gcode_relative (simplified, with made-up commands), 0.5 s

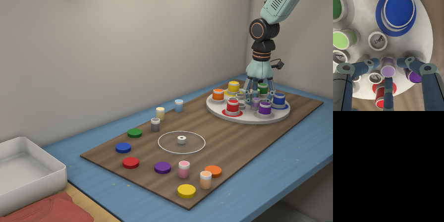R 405 -59 56, 0 0 -100, -61 79 0, 39, tips 0 -28 146, 24 14 146, -23 13 146. Base. Camera -218 1215 628, 57 -71 -41, -77 -63 1

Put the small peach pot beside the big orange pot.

G91 G1 X-3.0 Y11.8 Z29.5 A0.0 B0.0 C-1.0 S42.7
M100 (thumb) 0.0 -1.1 1.0
M100 (index) 0.6 0.8 1.1
M100 (middle) -0.8 1.0 1.1
